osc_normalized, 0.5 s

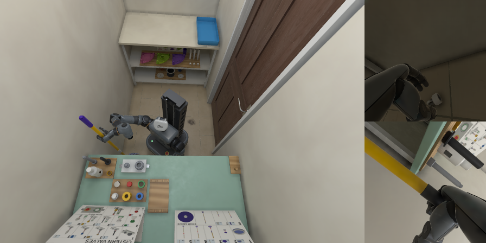R 490 -259 914, 38 -92 -3, 92 38 -2, 33, tips 17 -10 123, 24 40 67, 6 39 66, -13 36 60. L 488 626 83, 4 7 -100, -34 -94 -8, 48, tips 17 -15 124, 26 -79 125, 6 -79 125, -13 -40 66. Base. Camera 461 455 2051, -38 -23 -90, -62 78 6

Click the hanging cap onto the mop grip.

[0.000, 0.000, 0.000, 0.000, 0.000, 0.000, 0.28, 0.000, 0.000, 0.000, 0.000, 0.000, 0.000, 0.000, 0.000, 0.000, 0.000, 0.000, 0.000, 0.055, 0.099, -0.189, -0.064, 0.029, -0.111, 0.00, 0.000, 0.000, 0.000, 0.000, 0.000, 0.000, 0.000, 0.000, 0.000, 0.000, 0.000, 0.000, 0.000, 0.000, 0.000]
